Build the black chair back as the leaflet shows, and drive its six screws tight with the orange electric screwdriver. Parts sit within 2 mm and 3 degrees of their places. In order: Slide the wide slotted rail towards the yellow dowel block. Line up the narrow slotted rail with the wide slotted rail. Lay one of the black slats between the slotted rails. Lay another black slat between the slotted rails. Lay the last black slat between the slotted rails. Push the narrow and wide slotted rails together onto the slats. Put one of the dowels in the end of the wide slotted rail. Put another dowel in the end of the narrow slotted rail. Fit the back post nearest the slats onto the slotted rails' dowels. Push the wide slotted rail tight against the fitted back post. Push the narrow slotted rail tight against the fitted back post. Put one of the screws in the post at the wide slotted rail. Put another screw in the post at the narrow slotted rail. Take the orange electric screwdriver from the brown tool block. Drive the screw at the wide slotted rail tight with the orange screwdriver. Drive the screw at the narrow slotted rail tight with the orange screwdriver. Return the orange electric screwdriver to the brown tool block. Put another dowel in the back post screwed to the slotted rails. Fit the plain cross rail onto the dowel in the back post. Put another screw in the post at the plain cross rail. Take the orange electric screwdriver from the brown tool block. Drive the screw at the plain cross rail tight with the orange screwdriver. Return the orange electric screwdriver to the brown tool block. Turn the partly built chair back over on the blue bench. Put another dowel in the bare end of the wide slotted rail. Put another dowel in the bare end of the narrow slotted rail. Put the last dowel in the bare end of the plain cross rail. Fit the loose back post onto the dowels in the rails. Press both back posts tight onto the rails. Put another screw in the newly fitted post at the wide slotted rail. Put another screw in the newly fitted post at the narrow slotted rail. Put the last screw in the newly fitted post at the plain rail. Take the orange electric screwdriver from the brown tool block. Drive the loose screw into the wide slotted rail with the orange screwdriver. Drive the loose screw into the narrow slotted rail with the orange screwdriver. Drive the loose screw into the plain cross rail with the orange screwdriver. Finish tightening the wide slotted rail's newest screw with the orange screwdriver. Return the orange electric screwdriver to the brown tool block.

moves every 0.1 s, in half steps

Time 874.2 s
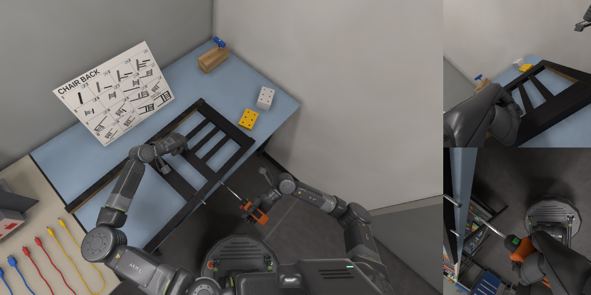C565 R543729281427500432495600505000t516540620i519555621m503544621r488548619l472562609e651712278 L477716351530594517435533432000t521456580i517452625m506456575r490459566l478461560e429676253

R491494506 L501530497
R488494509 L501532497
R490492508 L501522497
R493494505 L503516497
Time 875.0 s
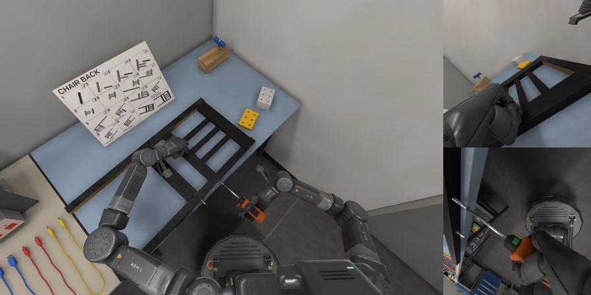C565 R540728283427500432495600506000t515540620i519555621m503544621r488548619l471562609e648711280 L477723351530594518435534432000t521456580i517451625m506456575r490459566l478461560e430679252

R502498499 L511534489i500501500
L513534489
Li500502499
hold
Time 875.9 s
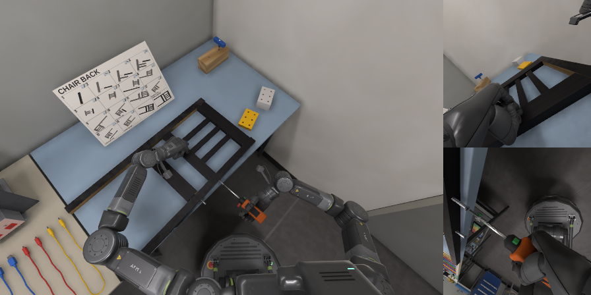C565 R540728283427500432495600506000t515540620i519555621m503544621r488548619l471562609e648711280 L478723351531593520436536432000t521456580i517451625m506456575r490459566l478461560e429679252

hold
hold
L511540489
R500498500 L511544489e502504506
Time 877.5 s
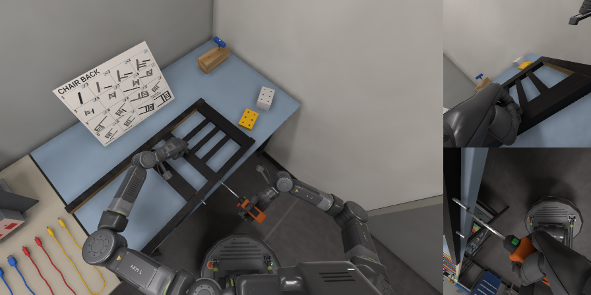C565 R540728283427500432495600506000t515540620i522554621m504544621r488549620l472563609e647712280 L478723351531593521436537432000t521456580i517450625m506456575r490459566l478461560e429679252

Li501508497
hold
R501502502
R503506501 Li502509497
R503508501
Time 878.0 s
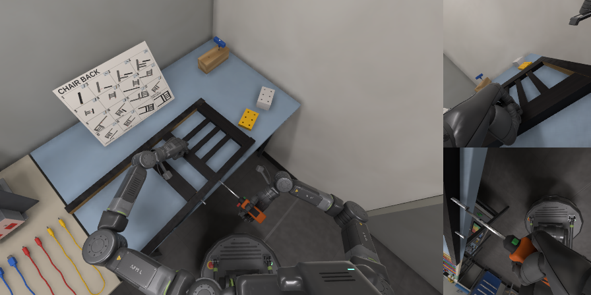C565 R540729283427500432495600506000t515540620i522554621m504544621r488549620l472563609e647712280 L478723351531593521436537432000t521456580i517451625m506456575r490459566l478461560e429679252

Rt502531483i498485494m501495497l499499500
R501500504 Li501508497
hold
Li501508497
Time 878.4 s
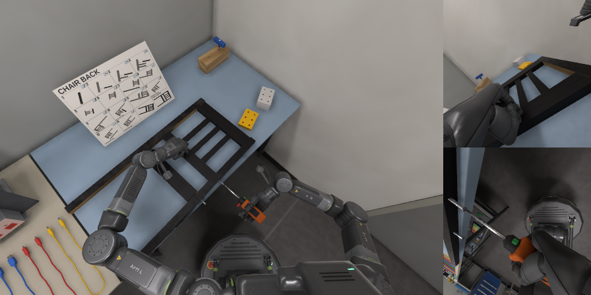C565 R540730283427500432495600506000t516540620i521554621m506545622r489549620l472564609e648712279 L478723351531593521436537432000t521456580i517451625m506456575r490459566l478461560e429679252

Li502509497
hold
R500500504
R496498506 Li501508497
R493498509 L512552487
R493496509 Li501507498
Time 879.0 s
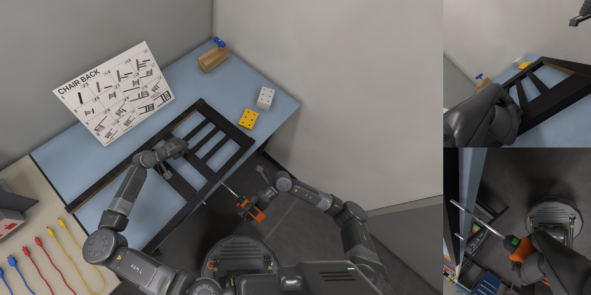C565 R540730284427500432495600506000t516540620i521554621m506545622r489549620l472564609e647712280 L478724351531593521436537432000t521456580i517452624m506456575r490459566l478461560e429679252

R495496509
hold
Li501508497
Li502509496
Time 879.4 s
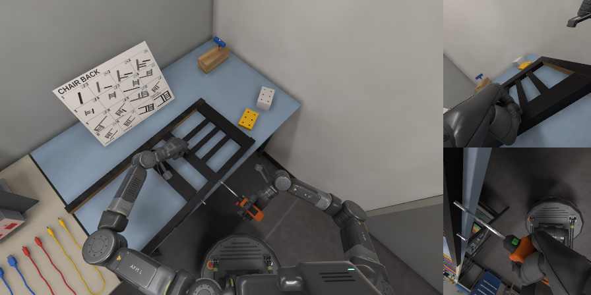C565 R539729285427500432495600506000t516540620i521554621m506545622r489549620l472564609e646712281 L478724351531593521436537432000t521456580i517451625m506456575r490459566l478461560e429679252

Li502510496
R498500505
R496500506
R495500509 Li502511496
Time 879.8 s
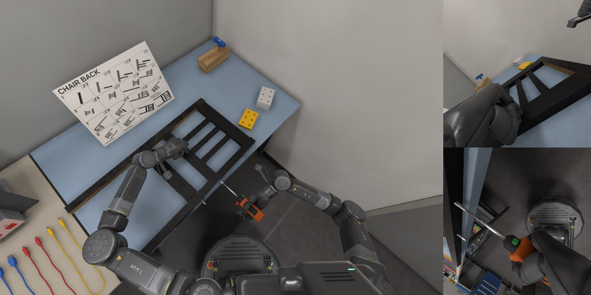C565 R538729285427500432495600506000t516540620i521554621m506545622r489549620l472564609e646712281 L478723351531593521436537432000t521456580i517451625m506456575r490459566l478461560e429679252

R493500509t502531483l500498500
R493498509
R492498512 Li501510496
Li501509497
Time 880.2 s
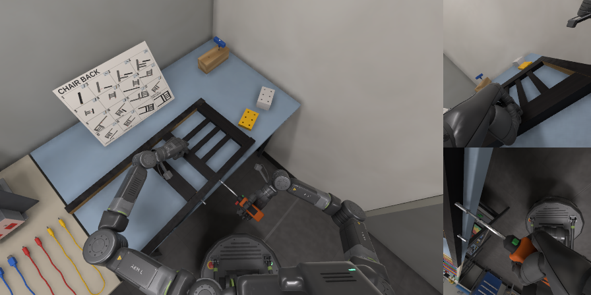C565 R538729285426500433495600506000t516540620i521554621m506545622r489549620l472564609e645712281 L478724351531593521436537432000t521456580i517452625m506456575r490459566l478461560e429679252

hold
hold
R492498512500498500500
hold
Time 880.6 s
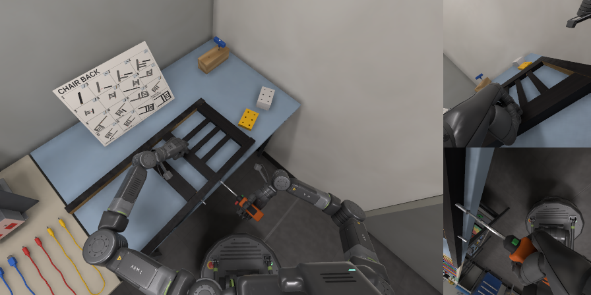C565 R538730285426501433496600506000t516540620i521554621m506545622r489549620l472564609e645712281 L478724351531593521436537432000t521456580i517451625m506456575r490459566l478461560e429679252

hold
R494498511t503531483m499493496r500497499l501497500 Li502510496
R494498511
R494498511
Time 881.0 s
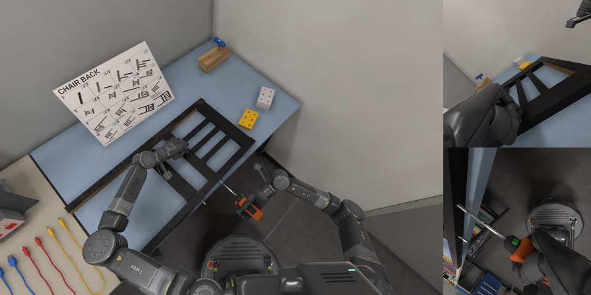C565 R537729286426501433495600507000t515540620i520554621m504544621r488549620l472564609e644712282 L478723351531593521436537432000t521456580i517451625m506456575r490459566l478461560e429679252

R494498511m500496498 Li502511495
R493498509
R493498509m501497499l502497499
R494498511 Li502512495
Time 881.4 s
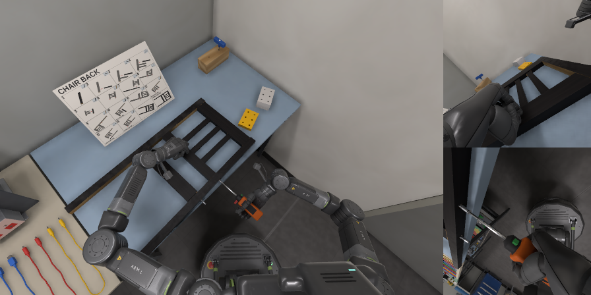C565 R537729286426502433495600507000t515540620i520554621m503544621r488549620l472563609e644712282 L478723351531593521437537432000t521456580i517451625m506456575r490459566l478461560e429679252

R494498511 Li502511495
Rt505530483m501495497l502499500
Li502512495
Li502513495
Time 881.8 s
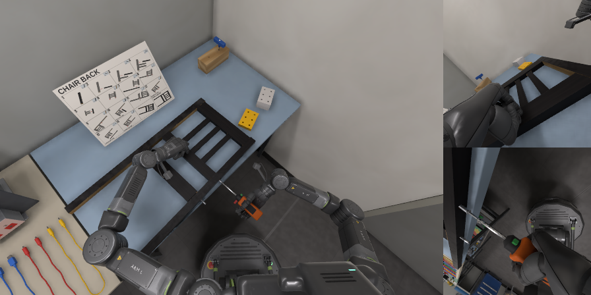C565 R537729286426502433496600507000t515540619i520554621m505545622r488549620l472564609e643712282 L478723351531593521436537432000t521456580i517451625m506456575r490459566l478461560e429679252

hold
Rm500494497l500499500 Li502511495
R496498510 Li502510496
hold
